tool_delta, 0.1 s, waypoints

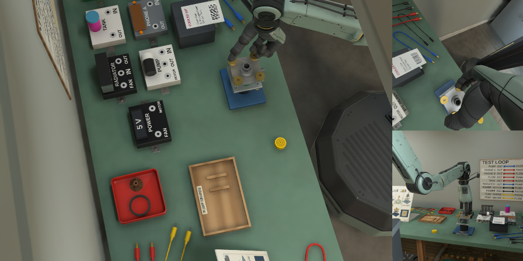R 145 1416 754, -46 84 -29, 70 54 46, 78, tips 19 7 149, 30 103 151, 8 106 150, -14 48 80. Base. Camera 1591, 1 94 35, 100 -1 0

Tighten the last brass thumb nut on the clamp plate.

R506504504500511519506t500500500i502511499m500502500r500500500 B499500500
